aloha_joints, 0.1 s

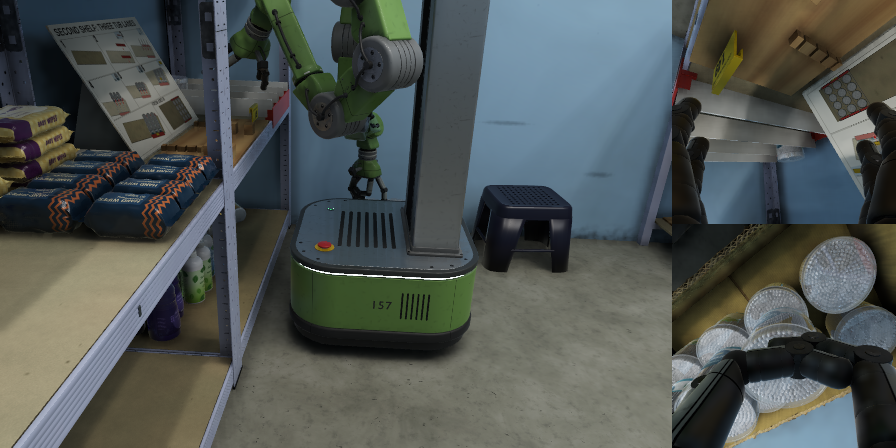R joints 100 -30 13 95 152 94 86, 44 -386 182, -1 0 -100, 83 -56 -1, 0, tips 18 27 96, 18 -2 121, -18 54 147, -18 -55 147. L joints -41 -26 61 109 133 132 28, 392 -84 610, 46 -43 -78, 79 59 13, 126, tips 18 74 147, 18 -74 147, -18 -74 147, -18 74 147. Torso joints 263. Base. Camera 68 1320 817, 4 -92 -39, -100 -5 3
[-0.719, -0.455, 1.070, 1.894, 2.323, 2.308, 0.483, 1.00, 0.018, 0.074, 0.147, 0.018, -0.074, 0.147, -0.018, -0.074, 0.147, -0.018, 0.074, 0.147, 1.751, -0.524, 0.229, 1.657, 2.647, 1.632, 1.498, 0.00, 0.018, 0.027, 0.096, 0.018, -0.002, 0.121, -0.018, 0.054, 0.147, -0.018, -0.055, 0.147, 0.263, 0.000, 0.000, 0.000]

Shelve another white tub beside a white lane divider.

[-0.719, -0.455, 1.069, 1.894, 2.323, 2.308, 0.483, 1.00, 0.018, 0.074, 0.147, 0.018, -0.074, 0.147, -0.018, -0.073, 0.147, -0.018, 0.074, 0.147, 1.751, -0.509, 0.213, 1.630, 2.664, 1.592, 1.515, 0.00, 0.018, 0.028, 0.100, 0.018, -0.012, 0.111, -0.018, 0.054, 0.147, -0.018, -0.055, 0.147, 0.263, 0.000, 0.000, 0.000]
